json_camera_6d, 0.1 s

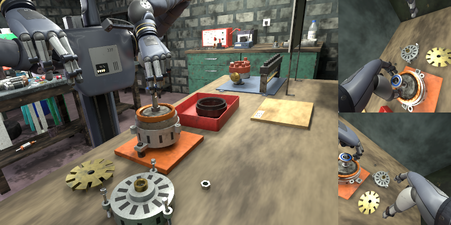R -225 -75 439, 10 92 37, 80 15 -58, 94, tips 15 -8 124, 23 101 125, 6 101 125, -10 40 66, -21 39 60. L -46 -72 587, 9 92 37, -31 -33 89, 46, tips 15 -16 124, 24 -77 126, 6 -77 125, -10 -41 63, -22 -39 56. Camera 345, -9 -92 -37
{"right": {"position": [-0.225, -0.075, 0.439], "rotation": [0.596, -0.354, 0.721, 0.797, 0.153, -0.584], "gripper": 0.094, "thumb": [0.015, -0.008, 0.124], "index": [0.023, 0.101, 0.125], "middle": [0.006, 0.101, 0.125], "ring": [-0.010, 0.040, 0.066], "little": [-0.021, 0.039, 0.060]}, "left": {"position": [-0.046, -0.072, 0.587], "rotation": [-0.947, 0.196, -0.255, -0.309, -0.330, 0.892], "gripper": 0.046, "thumb": [0.015, -0.016, 0.124], "index": [0.024, -0.077, 0.126], "middle": [0.006, -0.077, 0.125], "ring": [-0.010, -0.041, 0.063], "little": [-0.022, -0.039, 0.056]}}

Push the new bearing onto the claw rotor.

{"right": {"position": [-0.225, -0.075, 0.439], "rotation": [0.596, -0.354, 0.721, 0.797, 0.153, -0.584], "gripper": 0.094, "thumb": [0.015, -0.008, 0.124], "index": [0.023, 0.102, 0.126], "middle": [0.006, 0.101, 0.125], "ring": [-0.010, 0.040, 0.066], "little": [-0.021, 0.039, 0.059]}, "left": {"position": [-0.048, -0.082, 0.584], "rotation": [-0.947, 0.197, -0.255, -0.309, -0.329, 0.892], "gripper": 0.046, "thumb": [0.015, -0.016, 0.124], "index": [0.024, -0.077, 0.126], "middle": [0.006, -0.077, 0.126], "ring": [-0.010, -0.041, 0.065], "little": [-0.021, -0.039, 0.059]}}
